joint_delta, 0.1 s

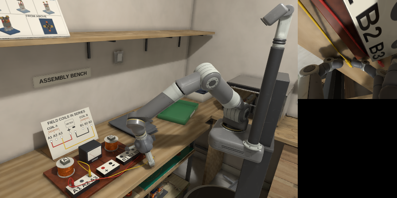R joints -68 47 -28 91 -6 78 58, 408 368 5, -17 -30 -94, 72 -68 9, 20, tips 0 -23 156, 30 125 157, 0 21 160, -30 124 157. Torso joints 657. Base. Camera -45 1245 743, 45 -82 -36, -87 -50 5

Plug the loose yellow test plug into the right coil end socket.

R499508498496497500505493t500502502i500500500m500495500r500500501 B500500500
